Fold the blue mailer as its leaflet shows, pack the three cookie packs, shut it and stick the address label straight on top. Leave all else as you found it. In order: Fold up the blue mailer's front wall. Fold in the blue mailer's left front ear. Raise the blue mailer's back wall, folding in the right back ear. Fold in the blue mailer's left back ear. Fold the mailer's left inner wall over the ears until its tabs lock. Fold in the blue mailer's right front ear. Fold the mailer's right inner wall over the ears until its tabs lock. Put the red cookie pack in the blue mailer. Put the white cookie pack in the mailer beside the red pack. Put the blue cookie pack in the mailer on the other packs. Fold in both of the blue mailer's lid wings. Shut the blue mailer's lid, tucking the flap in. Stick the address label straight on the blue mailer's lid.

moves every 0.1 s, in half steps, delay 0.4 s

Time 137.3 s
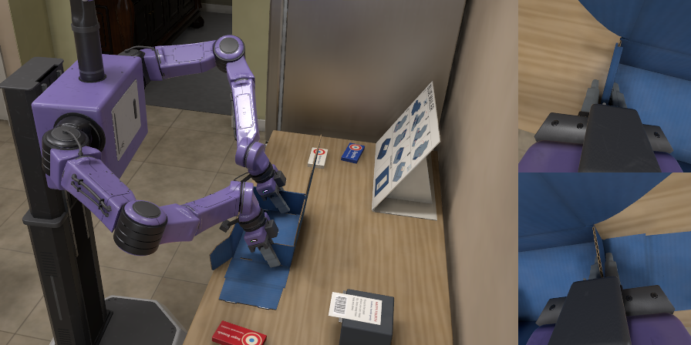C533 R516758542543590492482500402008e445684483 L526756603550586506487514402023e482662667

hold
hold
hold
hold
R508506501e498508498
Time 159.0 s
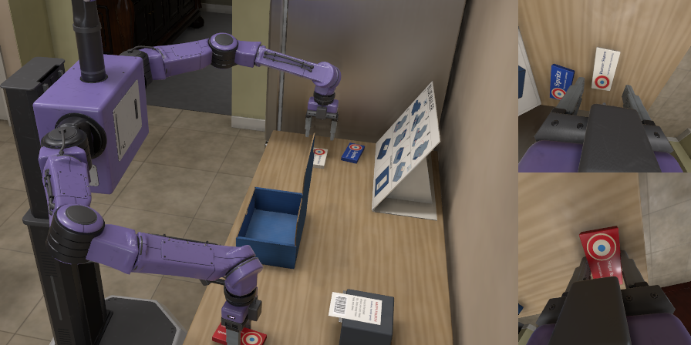C533 R494760479500600500465500406055e417674465 L556738679499600500402499521072e474669691

R504410524500496500500
R514422556500494502500e513486504
R525448591500492502500
R529466615500492502500
R530470621500492500500
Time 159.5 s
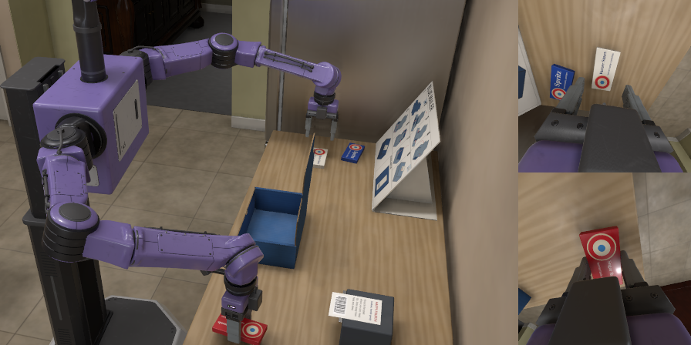C533 R494751480500600500465500406055e416672465 L556738679499600500402499521072e474669691

R526472619500494500500
R522472620502494500500e563484535
R520474620502494500500e564488539
R520474622502492500500e568488547
R522476622500492500500e569482554
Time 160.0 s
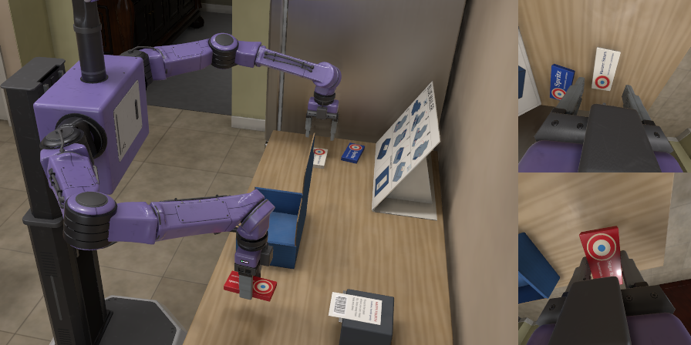C533 R500739503500600499471499404055e424668468 L556738679499600500402499521072e474669691

R522478622500492500500e568484561
R522488622e567490567
R524500620502494498500
R526512619
R527524611502496500500e558510583
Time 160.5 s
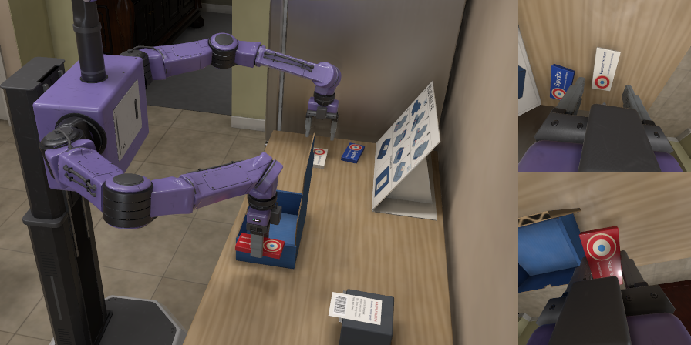C533 R506733532499600500476499403055e440664478 L556738679499600500402499521072e474669691

R521558582e545532567
R517594548e528552544
R509612517e517560525
R505606503e507556515
R500580498e503544508
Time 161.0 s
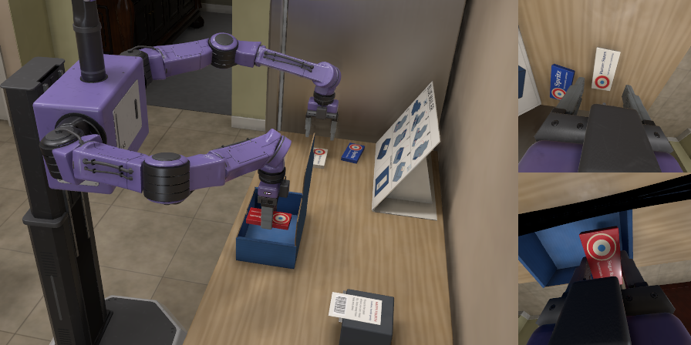C533 R512735559499600500480499402055e456663497 L556738679499600500402499521072e474669691

R499552496
R499526496500500498500
hold
hold
hold
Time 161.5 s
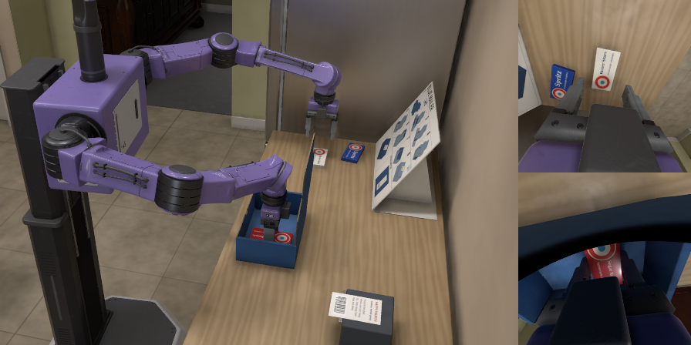C533 R514757564499600500480500402054e461675505 L556738679499600500402499521072e474668691

R500496498500500500517 L500526502500500500512
R500486498 L501552504
R500450500 L499570504
R500412500e493458485 L499570504
R497388494e488444480 L498568502
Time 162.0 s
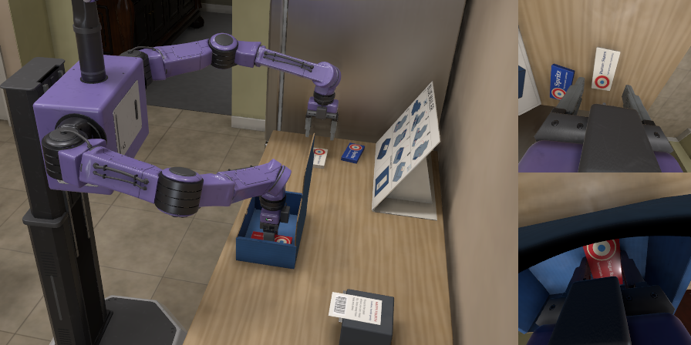C533 R514759563500600500481500402059e461676505 L556738679499600500402499521072e474669691

R491390483500496502500e483444475 L498562500
R486414460500486500500e474460460 L498552500
R482438436500472500500e463480442 L500538500
R478460415500464500500 L500520500
R477468407500460500500
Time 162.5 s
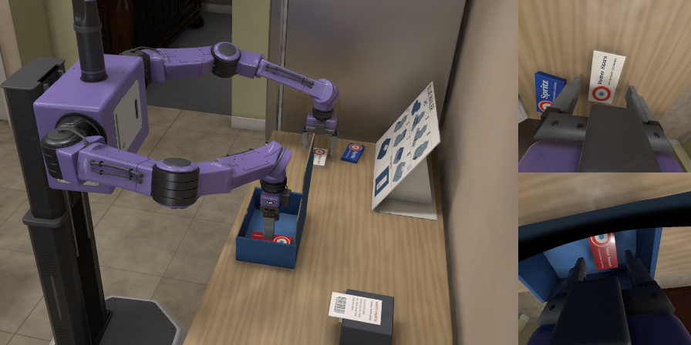C533 R513743563501600500481500402071e460669502 L556754680499600500402499521084e476675688

R476470403498460498500
R476470405498460498500e439502436
R476472403498460500500e438510440
R478472402500460500500e437508446
R478472402500460500500e436508451
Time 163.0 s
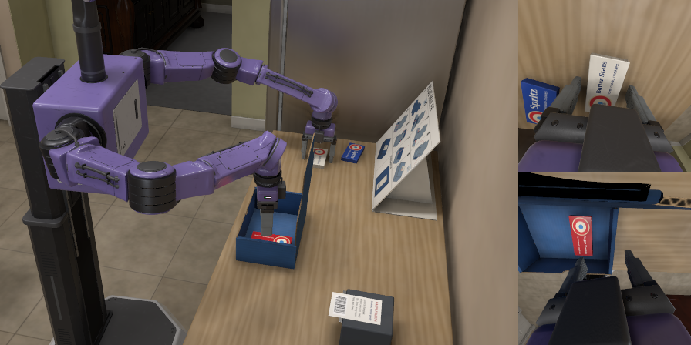C533 R509730546502600501505501400071e451663489 L556760680499600500402499521084e476680686

R476470403500460498500e435510455
R476470403498460498500
R477474409498462498500
R485482440498474500500
R493492473
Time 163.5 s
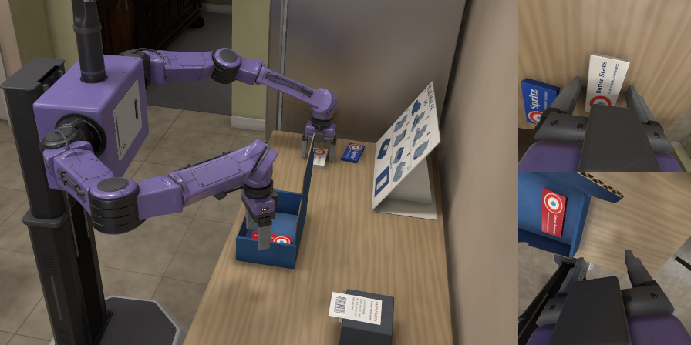C533 R503722523503600501537500407071e435664475 L556760680499600500402499521084e476680687

hold
hold
hold
L500500500500500500461
hold
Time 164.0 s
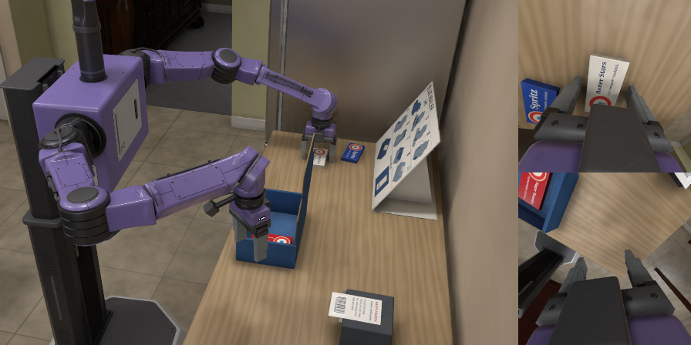C533 R499718508504600501556499417071e424665468 L555760680499600500402499521084e476679686

hold
R500500500
L500490500
L500468500
L500442500500490500500
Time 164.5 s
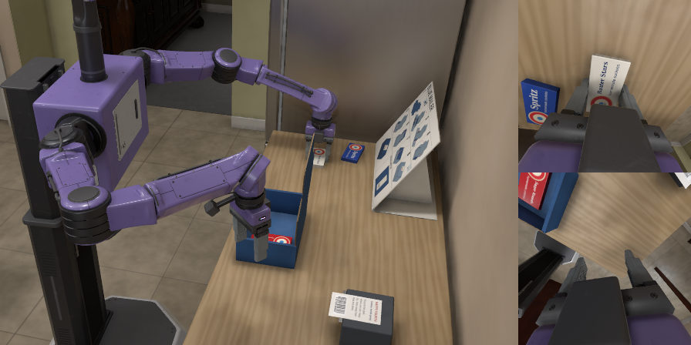C533 R499718509503600501556499417071e424665468 L556760680499600500402499521055e476679686

L500420500500474500500
L491422483500462500500
L472444456500458500500e481458532
L455468433500458500500e480468534
L445480423500456502500
L444482419500456502500
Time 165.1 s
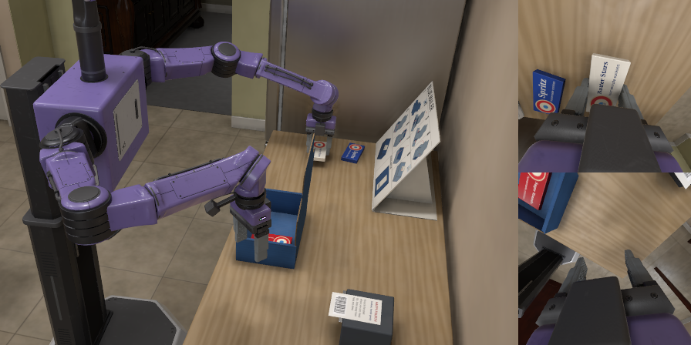C533 R499718509503600501556499417071e424665468 L556751680500600500401500515054e475674689

L444484419498456502500
L444484419498456502500
L444484419498456500500
L444482419500456500500e499474494
L446482418500456502500
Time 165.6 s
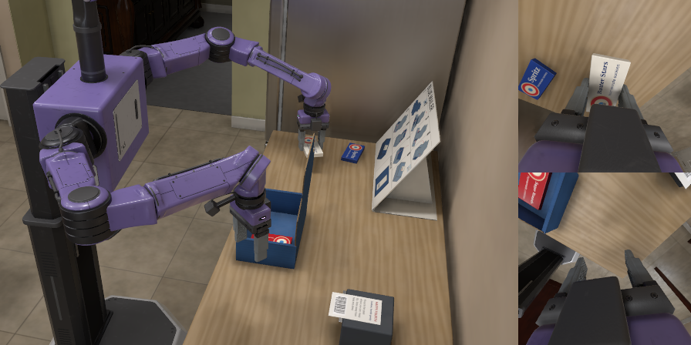C533 R499718509503600501556499417071e424665468 L546742666500600501402500479054e471665696

L450484416500456502500
L459486410500456500500
L467488407500456500500e518476456
L470490406498456500500
L470488406498456500500
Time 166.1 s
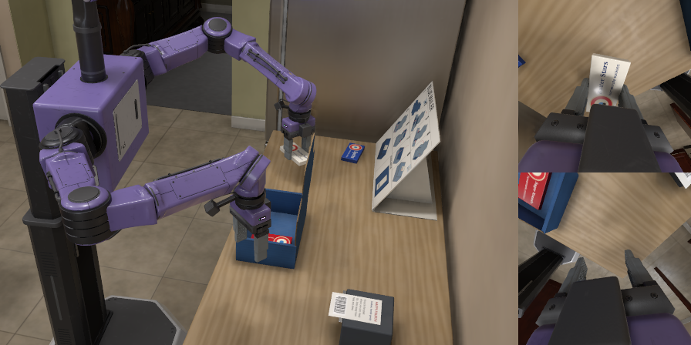C533 R499718509503600501556499417071e424665468 L533738647500600501416500445054e470657695

L471488408500458500500
L471488408500458500500
L473488407500456500500e512478435
L476492405498456500500e513486428
L484498401498460500500e514494420
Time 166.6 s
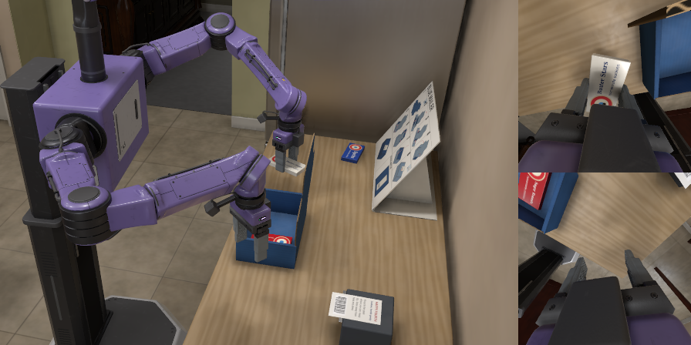C533 R499718509503600501556499417071e424665468 L525735625500600501442500419054e474651685

L491506396500470500500e512502412
L494510389500484500500e513516404
L494534401
L499574431498498498500
L502604465
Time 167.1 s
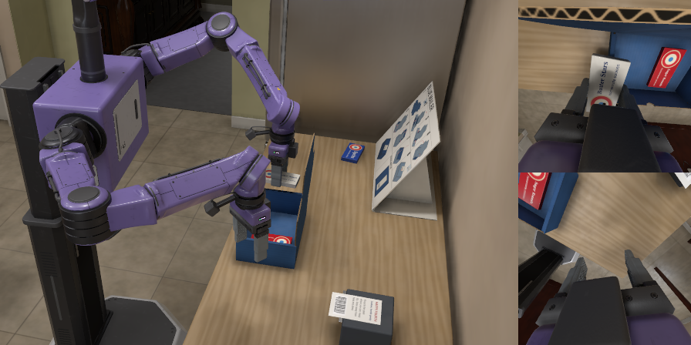C533 R499718509503600501556499417071e424665468 L519733602499600501473500404054e477646667

L502612489e513566473
L502594500e510558488
L500566502
L500536502500502498500
hold
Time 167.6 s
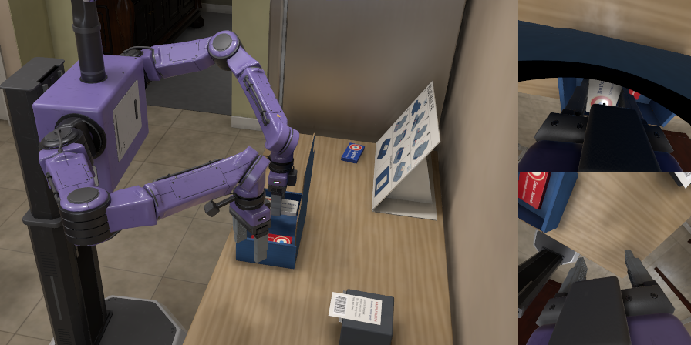C533 R499718508504600501556499417071e424665468 L518745583499600501482501402054e480654648

hold
hold
hold
hold
L500498502500500500518
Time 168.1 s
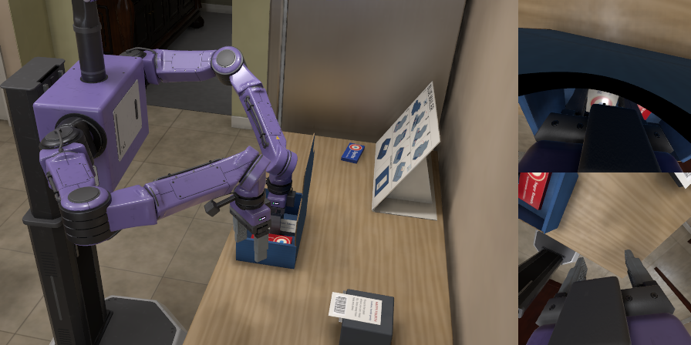C533 R499718508504600501556499417071e424665468 L518759582500600500481500402054e482663645

L500486502
L500450500
L500410500
L499384506e489436527
L498384521e487438539
L507420550500506502500e490458557
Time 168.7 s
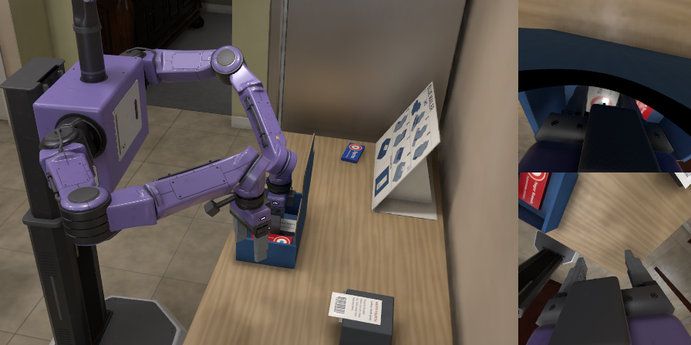C533 R499718508503600501556499417071e424665468 L518759583500600500481500402054e482662646

L516462578500514502500e494478568
L523492593500526502500e498498576
L523500593500536502500e496506576
L521500590502542502500e495514572
L520500588502542500500
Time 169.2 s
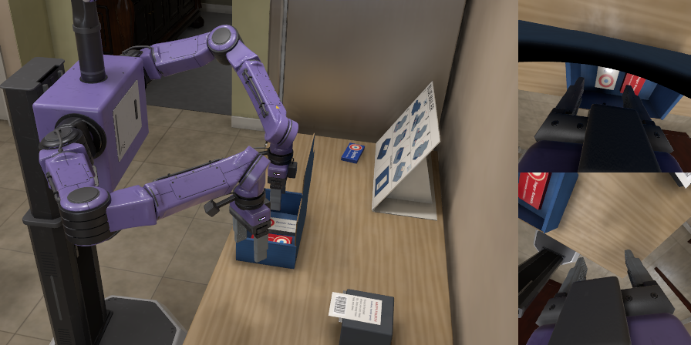C533 R499718508504600501556499417071e424665468 L518736586500600500480500402072e479649653

L520500588502542500500
L520502588500542500500
L520502588500544500500
L520502588500542500500e483522562
L522502587500542500500e482524558
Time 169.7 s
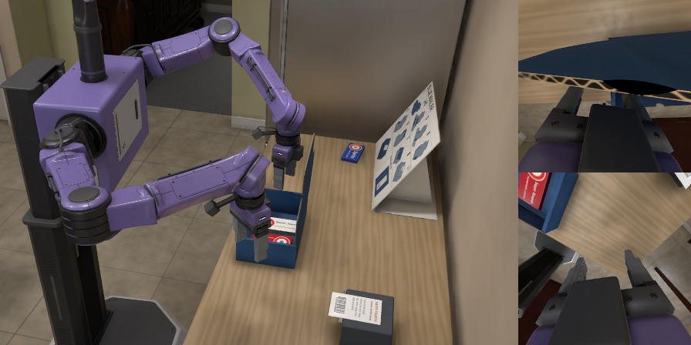C533 R499718509503600501556499417071e424665468 L524735608500600500453500412072e478650671

L522502587500542502500e480524555
L522502587502542500500e480518546
L520502588502544500500e480520544
L522502585500542500500e479518540
L526502587500542500500e484522533
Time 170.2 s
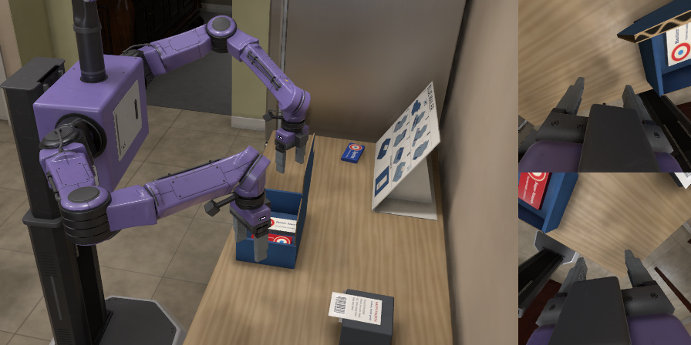C533 R499718509504600501556499417071e424665468 L529735629500600500425500434072e474654687

L528504584500542500500e485524529
L530504586502544500500
L530506584500542500500
L530504584500542500500
L530504584500542500500
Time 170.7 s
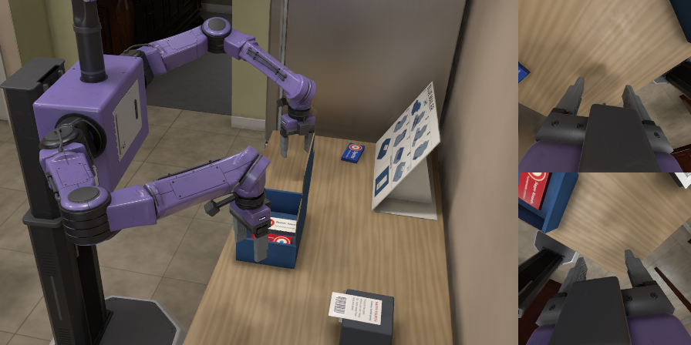C533 R499718509504600501556499417071e424665468 L534736650499600500407499464072e469659697

L528504586502544500500
L528504584502544500500
L530502584500542498500e501522504
L530502584500542498500e504522499
L527500580500540498500e504520497
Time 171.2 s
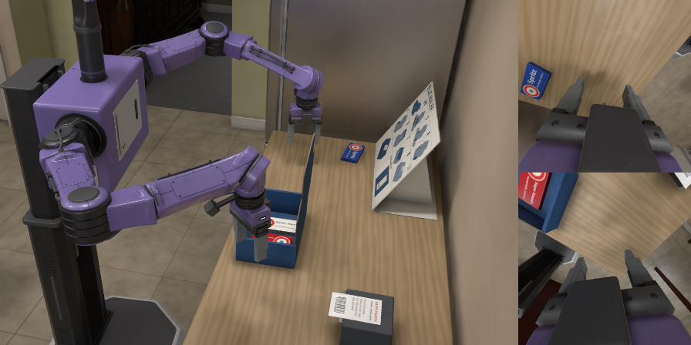C533 R499718509504600501556499417071e424665468 L542737670499600500400499499072e467663702

L518498554500528500500
hold
hold
L500500498
hold
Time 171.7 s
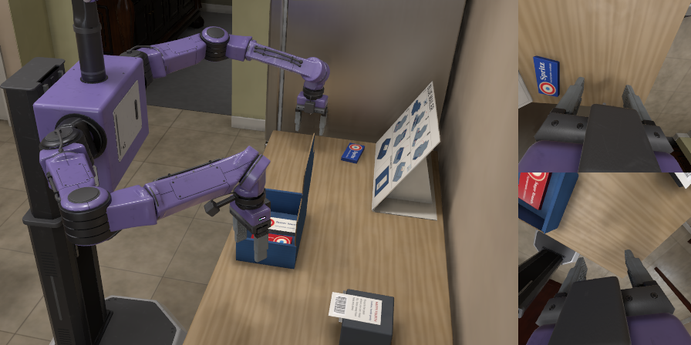C533 R499718509504600501556499417071e424666468 L548738690499600500406500533072e467668702

B504500500
B515500500
B530500501
B544500501
B553500501
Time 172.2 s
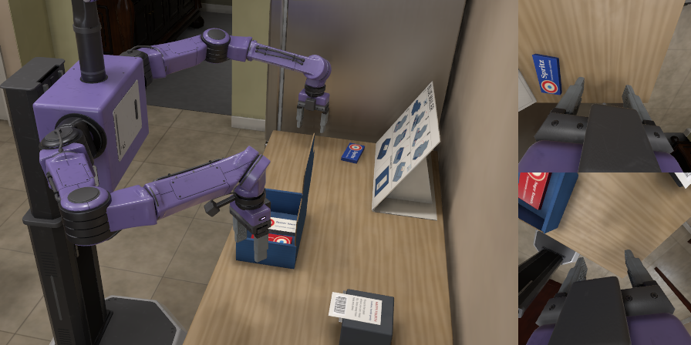C533 R499718508503600501556499417071e424665468 L549737693499600500408499539072e467669701

B556500501
B552500502
B544500501
B531500501
B515500500
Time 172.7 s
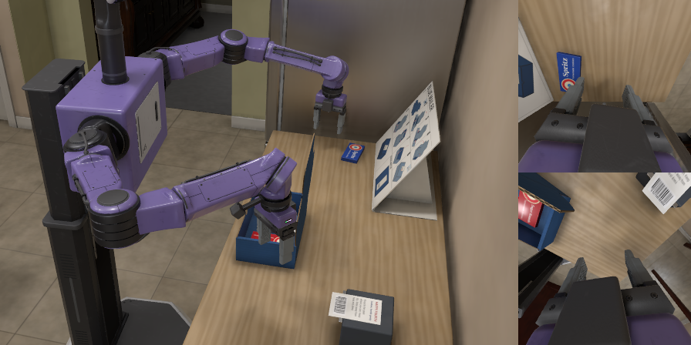C533 R517718506504600501556499417071e441665466 L567737690499600500408499539072e485669699

hold
hold
hold
hold
hold
